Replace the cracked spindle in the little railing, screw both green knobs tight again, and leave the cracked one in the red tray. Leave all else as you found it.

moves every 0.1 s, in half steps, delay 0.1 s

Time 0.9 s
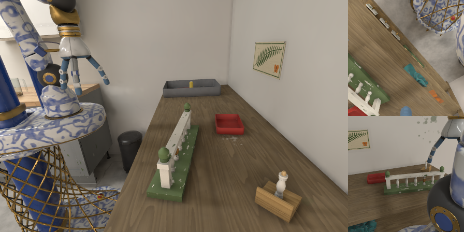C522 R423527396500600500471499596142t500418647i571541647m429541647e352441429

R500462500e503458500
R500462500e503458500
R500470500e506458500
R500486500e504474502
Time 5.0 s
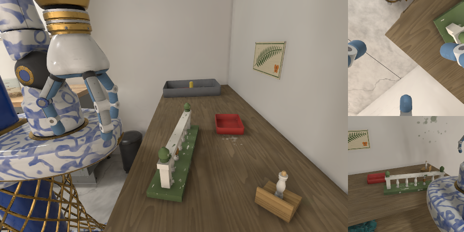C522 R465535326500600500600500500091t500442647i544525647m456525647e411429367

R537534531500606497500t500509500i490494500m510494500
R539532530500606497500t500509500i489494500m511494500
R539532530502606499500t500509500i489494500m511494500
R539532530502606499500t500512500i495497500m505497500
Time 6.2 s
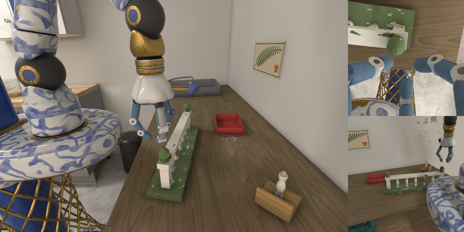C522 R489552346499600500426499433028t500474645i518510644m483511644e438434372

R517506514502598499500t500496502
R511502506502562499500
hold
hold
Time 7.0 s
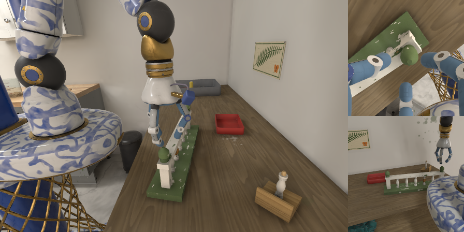C522 R491556348499600500401499484042t500471647i525514646m475514646e442435374

R494544500
R497538500
R499530498499500498500
R498518501
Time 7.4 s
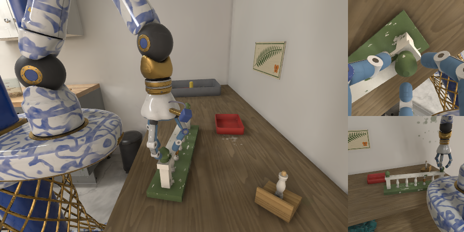C522 R490564348498600500401498484042t500471647i525514646m475515646e448438374

hold
hold
hold
R502498499500498500500t500506500i495498500m504498500
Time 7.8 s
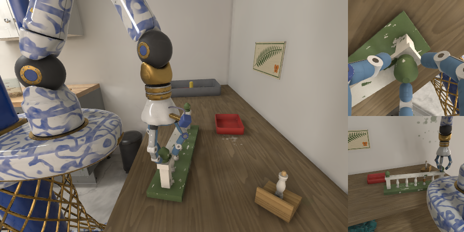C522 R490566348499600499401499484042t500471647i525514646m475515646e449439374

R502498499502496499500t500510500i491495500m509495500
R500500497502494499500t500504499i495497499m505497499
R499500498500494500500t500501500i499499500m501500500
R500500500500494500500t500503500i497498500m500501500
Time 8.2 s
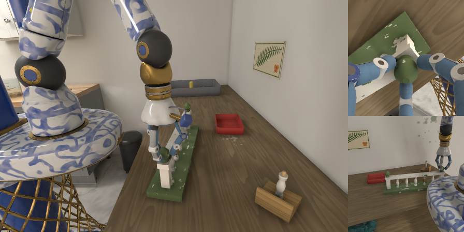C522 R490566348499600500402499481029t500478647i519511646m480511647e449438373

R501500502500494500500t500505499i495497498m506497498
R500498500500486500500t500510496i488493495m512493495
R500498500501476502500t500511495i486492493m516491493
R500500500501466502500
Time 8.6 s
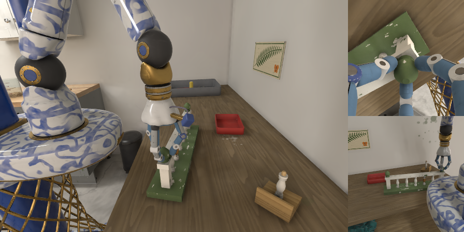C522 R490566348499600500404499472025t500480646i517510646m481511646e449438373

R500498500500454500500t500508497i490494495m512494495
R500500500500436500500
R500502500500420500500
R500500500500404500500t500509496i489493494m512493494
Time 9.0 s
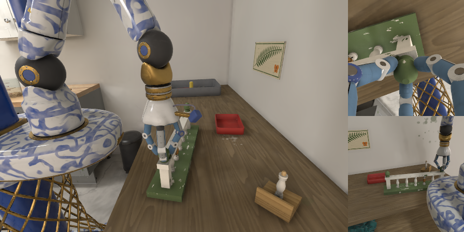C522 R490566348499600500423499436025t500480646i517510646m481511646e448438370

R500500500501392502500t500510495i488492493m514492493
R499502498501386502500t500512495i486491493m516491492
R499500498501384502500t500512494i485491492m517491491
R499500498500384500500
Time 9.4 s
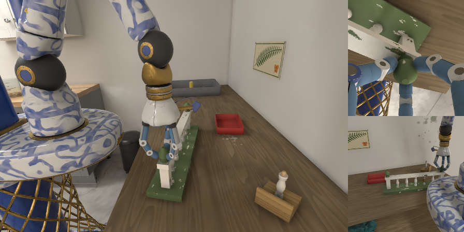C522 R490566348499600500494500400024t500480646i517509645m482510646e446438365

R500500500502386499500t500513494i485492492m516492492
R500500500501386502500
R499500498501384502500
R499500498501384502500
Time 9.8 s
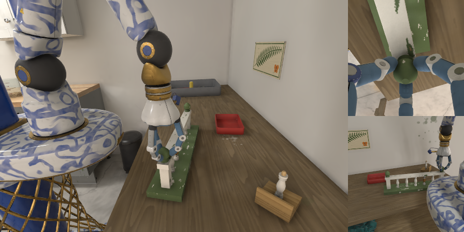C522 R490566348499600500573501432024t500480646i517509645m482510646e445437360

R500500497500386500500
R502500499500386500500
R500500500501384502500
R500500500501384502500
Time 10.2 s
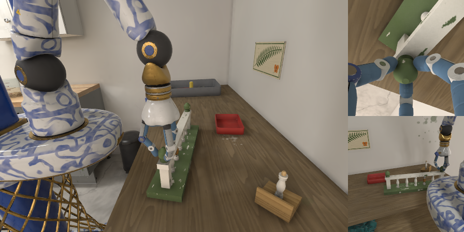C522 R490566348499600500599501512024t500480646i517509645m482511646e443438356

R502500499501386502500
R502500499500386500500
R500500500502384499500
R500500500500384500500
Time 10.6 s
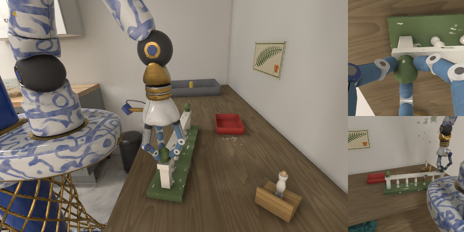C522 R490566348499600500554501584024t500480646i517509645m482511646e442438350

R500500500500386500500
R500500500501386502500
R500502500501384502500m515490492
R500502500500384500500
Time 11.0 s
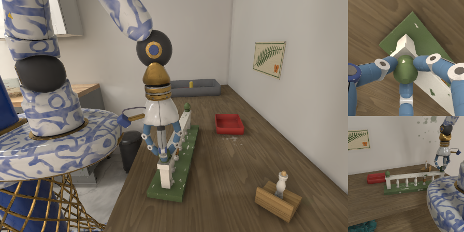C522 R490566348499600500471500596024t500480646i517509645m482511646e440440344

R500500503502392499500
R501500502500434500500
R501502502500478500500
Rt500510496i487494494m513492494
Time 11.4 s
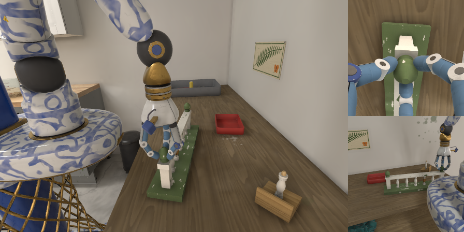C522 R490566348499600500420499560024t500480646i517509645m482510646e439441340

Rt500512495i485493493m514491493
Rt500509496i488494494m511493494
Rt500503498i496498498m504497498
R498500501500506500500t500499500i501500500m499500500
R498500501500518500500t500499500m499501500
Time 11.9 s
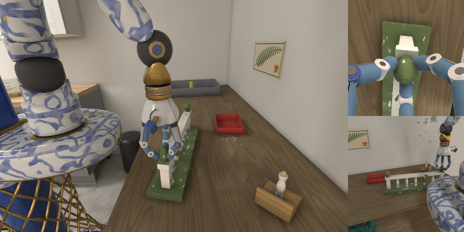C522 R490566348499600500420499560025t500479646i518509646m482511646e439441340

R500502500500534500500t500498500i501501500m498501500
R500502500500568500500i501501500m498501500
R500500500500600500500i501502500
R500498500500614500500t500499500i501501500
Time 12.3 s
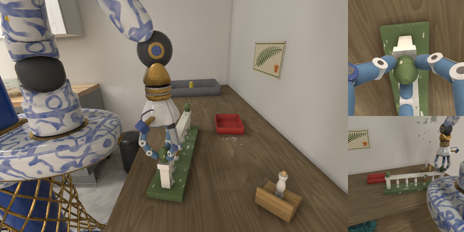C522 R490566348499600500449499586030t500477646i520510646m480512646e440440344

R500498500500618500500i501501500
R500498500498618501500t500499500i502501500m499501500
R500500500498616501500t500498501i502502501
R502500499500616500500m499501501
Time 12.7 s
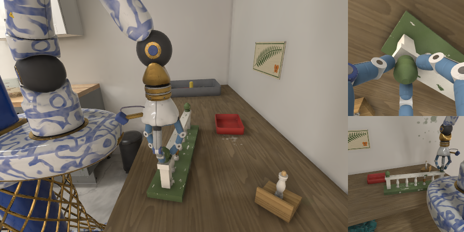C522 R490566348499600500535500594032t500476646i521511646m479512646e442438351

R502500499500618500500m499500501
R500500500498618501500
R500500500498616501500
R500498500499616498500
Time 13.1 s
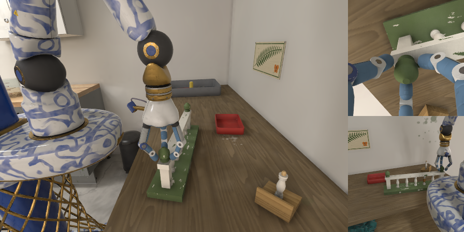C522 R490566348498600500595501532035t500474647i522513647m478513647e444438356

R500498500499616498500
R498500501500616500500
R500500500500618500500
R500500500498618501500
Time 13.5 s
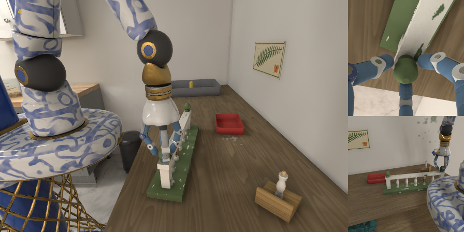C522 R490566348499600501584501446035t500474647i522513647m478513647e445437361

R500500500498616501500e506500516
R500500500499616498500
R499498498499618498500
R500498500500618500500
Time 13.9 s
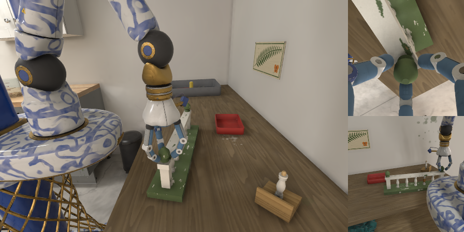C522 R490566348499600500511500401035t500474647i522513647m478513647e446438366

R500500500500616500500
R500500500497616500500
R500500500497616500500
R500500500499618498500
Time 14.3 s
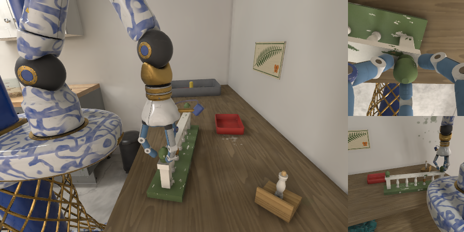C522 R490566348499600500430499428035t500474647i522513647m478513647e448438371

R500500500500610500500
R500500500500568500500
hold
hold
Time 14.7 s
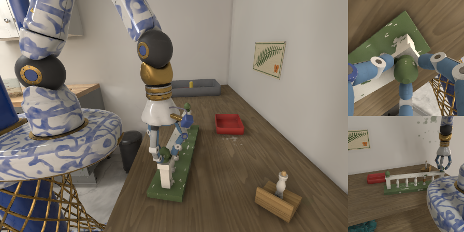C522 R490566348499600501401499484035t500474647i522513647m478513647e449439375

hold
R500498500498498501500t500505500i495498500m505497500
R500496500498496501500
R500498500500494500500t500506500i495497500m505497500
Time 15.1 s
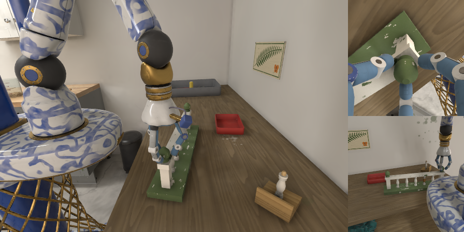C522 R490566348498600500401499483031t500477647i521512647m480512647e449439375

R500500500500492500500t500503499i497498499m504498499
R500500500500486500500t500506497i493496496m508496496
R500502500500472500500t500508496i490494494m512494494
R500502500500436500500m511494494
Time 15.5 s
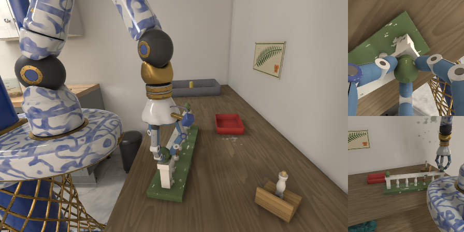C522 R490566348499600500403499474025t500480646i517511646m482510647e449439374

R500500500500402500500
R500500500501386502500t500508497i490493495m512494494
R500500500501382502500t500509496i488492494m514494493
R500500500501382502500t500511495i487491493m515493492
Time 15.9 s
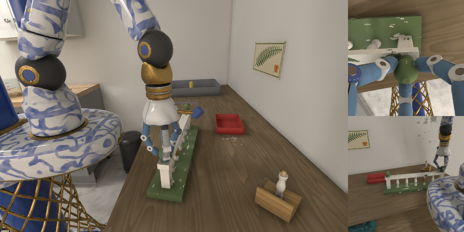C522 R490566348499600500446499416024t500480646i517511646m482509646e448438369

R499500498501382502500i486491493m516492492
R499500498501384502500
R500500500501384502500
R500500500501382502500
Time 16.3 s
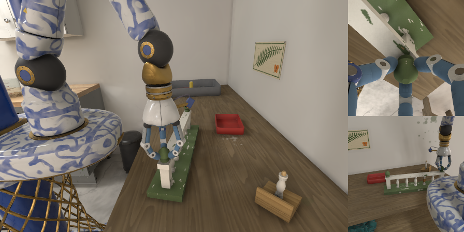C522 R490566348499600499531500405023t500480646i517510646m482509646e446438364

R500500500501382502500
R500500500501384502500
R499500498501384502500
R499500498501384502500
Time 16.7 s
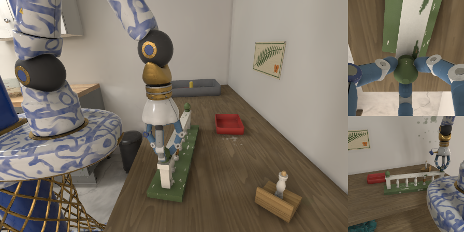C522 R490566348499600499593501464023t500480646i517510645m482509646e444437359

R500500500501382502500
R500500500501382502500
R500500500501384502500e491504468
R500500500501382502500
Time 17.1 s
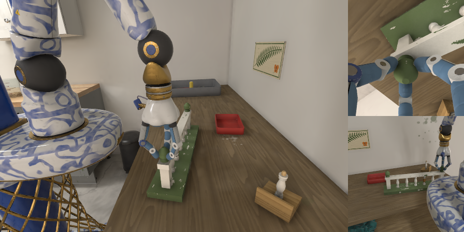C522 R490566348499600499592501540023t500480646i517510646m482509646e443438356

R500500500501382502500
R500500500501382502500
R500500500501384502500
R500500500502384499500i487491493m516493492
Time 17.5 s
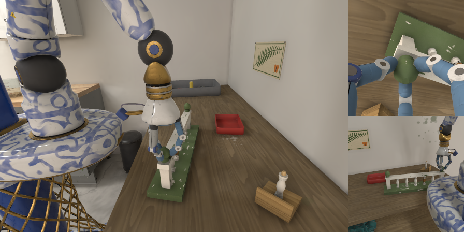C522 R490565348498600499515501599023t500480646i517510646m482509646e441439348

R500500500502384499500
R500500500501382502500
R500500500501390502500
R500500500500432500500
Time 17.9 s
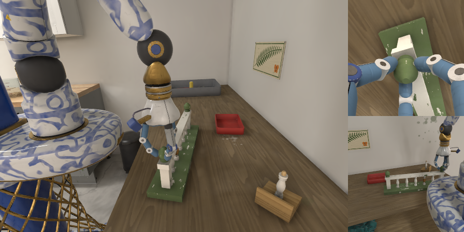C522 R490565348498600500433499575023t500480646i517510646m483509646e439441341

hold
R498500501500496500500t500509496i489492495m514495494
Rt500508497i492493496m511496495
hold
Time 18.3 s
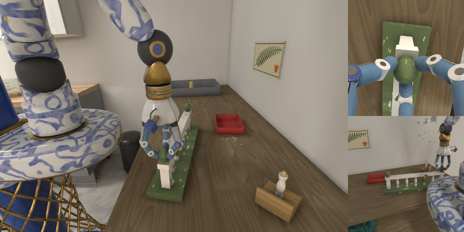C522 R490565348499600499420500560024t500480646i517510646m483510646e439441340

R500500500500502500500t500506498i493495497m508497497
R500500500500504500500t500502499i497499499m503499499
R500500500503506500500t500499500i500501500m499500500
R500502500503516500500i501501500m499500500
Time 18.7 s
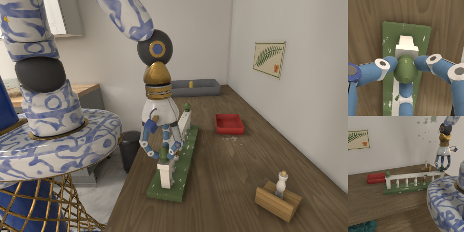C522 R490565348499600500421499561025t500479646i518510646m482510646e439441340

R500502500500532500500t500498500i501501500m498501500
R500500500497566500500t500498500i502501500m498501500
R500498500500600500500t500498500i502502500m498501500
R500498500500614500500
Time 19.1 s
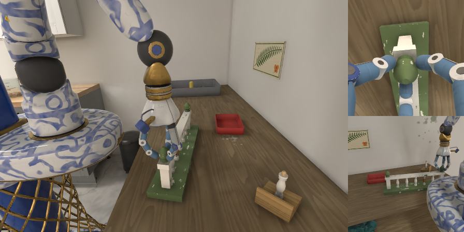C522 R490566348499600500449500586030t500477646i520511646m480511646e440440344

R500500500498618501500t500499500m498501500
R500500500497618500500t500499500i501501500
R500500500499618498500t500499500
R500498500500616500500t500499500i501500500
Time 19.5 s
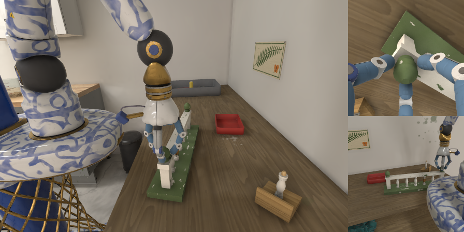C522 R490566348499600500535501594034t500475646i521513646m478512646e442438351

R502498499500616500500t500499500i501500500
R500500500500616500500
R500500500500618500500
R500500500500618500500
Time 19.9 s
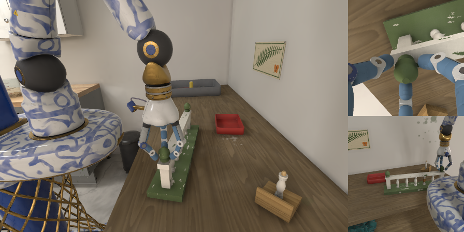C522 R490566348499600500595501532035t500474646i522513646m478512646e443438356

R500500500498616501500
R500500500498616501500
R500498500499618498500
R500498500499618498500
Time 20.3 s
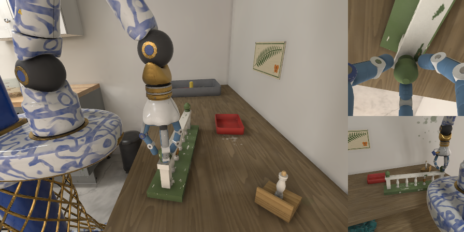C522 R490566348499600500584501446035t500474646i522513646m478512646e445437361

R500500500500616500500
R500500500500616500500
R500500500499618498500
R499500498497618500500e504500517
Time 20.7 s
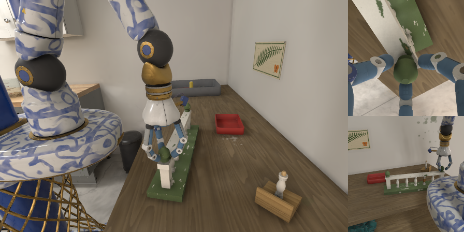C522 R490566348499600501511501401035t500474646i522513646m478512646e446438366

R500500500498616501500
R500500500500616500500
R500500500499616498500
R500498500499618498500
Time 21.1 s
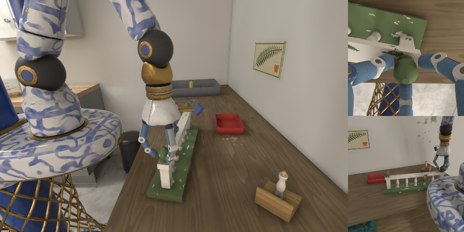C522 R490566348499600500430499429035t500474646i522513646m478512646e448438371

R500498500499610498500
R500500500500568500500
hold
hold
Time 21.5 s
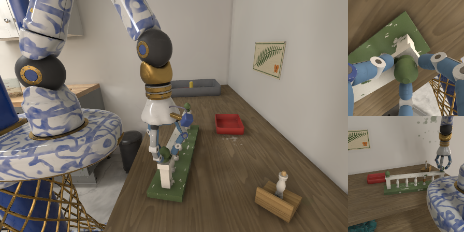C522 R490566348499600501401499484035t500474646i522513646m478512646e449439374

hold
R498498501498498501500t500503500i498499500m502499500
R498498501497496500500t500505500i496498500m504498500
R500500500499494498500
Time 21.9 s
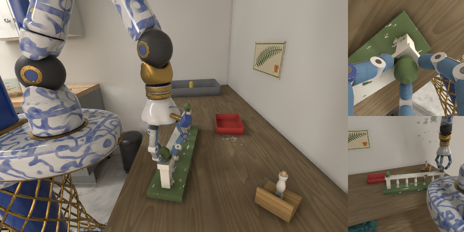C522 R490565348499600500401499484033t500476646i522512646m479512646e449439375

R499500498500492500500t500504500i496498500m504498500
R499500498501486502500t500502499i497498499m503498499
R500502500500472500500t500507497i492495496m509495496
R500502500500436500500t500512494i486492492m515492492
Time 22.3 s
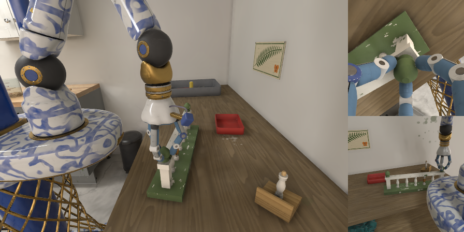C522 R490565348499600500403499474027t500478647i518511646m481510647e449438374

R500500500501402502500t500510495i488493493m513494493
R500500500501386502500t500508496i491494495m511496495
R500500500501382502500t500509496i490492495m512495494
R500498500500382500500t500510496i488491494m514494493
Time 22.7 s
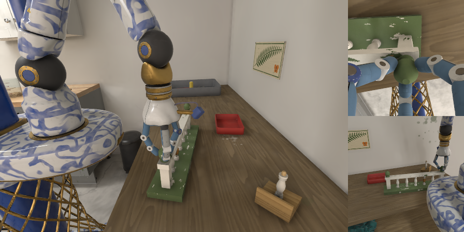C522 R490566348499600500446499416024t500480645i517511645m482509646e447438369

R500498500500382500500t500511495
R500500500501382502500i488491493
R500500500501384502500
R500498500501384502500
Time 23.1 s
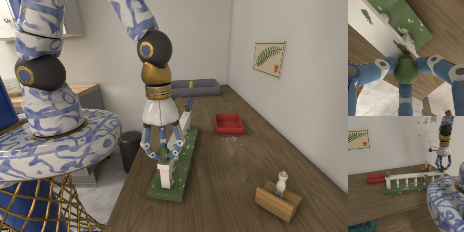C522 R490566348499600499531500405024t500480645i517511645m482509646e446437364

R500498500501384502500
R500500500501382502500
R500500500501382502500
R500498500501382502500
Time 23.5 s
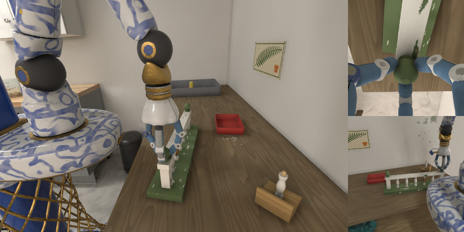C522 R490566348499600500593501464024t500480645i517511645m482509646e444437359

R498498501501382502500i488490494m515494493
R498500501500384500500
R500500500500384500500
R500500500501382502500
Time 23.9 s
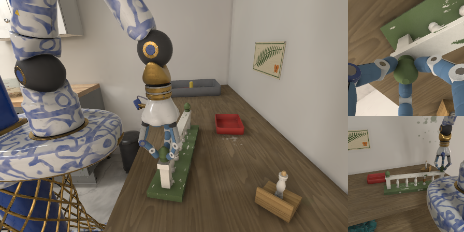C522 R490566348499600499587501550024t500480645i517510645m482509646e443438354

R500500500500382503500
R500500500500384500500e491504468
R498500501501384502500
R498500501501382502500
